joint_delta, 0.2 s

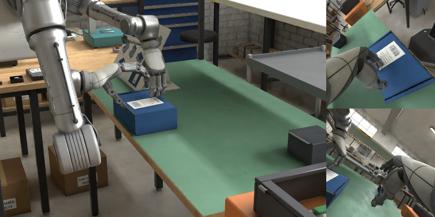R joints 5 31 -83 127 -77 -86 84, 366 -67 982, 74 1 -67, 67 0 74, 99, tips 9 -7 134, 24 109 136, 7 108 135, -11 109 131. L joints 47 56 -68 117 71 -61 -19, 513 182 887, -1 25 -97, -5 97 26, 49, tips 13 -18 134, 25 -83 136, 6 -84 136, -12 -85 132. Torso joints 823. Base. Camera -109 -1514 1477, 35 87 -35, 93 -37 -2

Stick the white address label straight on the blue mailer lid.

R500499500499501500500500t500501500i500500500m500500500r500500500 L493492495489491505495501t500500500i500500500m500500500r500500500 B500500500
